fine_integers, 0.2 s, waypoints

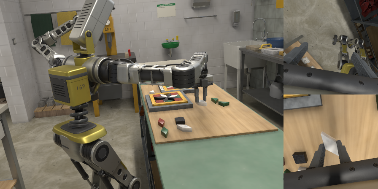R 378 -447 953, 0 0 -100, 78 -62 1, 30. L 282 338 1179, 0 0 -100, 0 -100 0, 110. Base. Camera -665 -974 1368, 71 63 -31, 64 -76 -8
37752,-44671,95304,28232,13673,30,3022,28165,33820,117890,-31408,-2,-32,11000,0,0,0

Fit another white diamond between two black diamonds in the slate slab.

38831,-39718,95481,28448,13307,-41,2082,28180,33841,117875,-31415,-2,-32,11000,3,3,-1
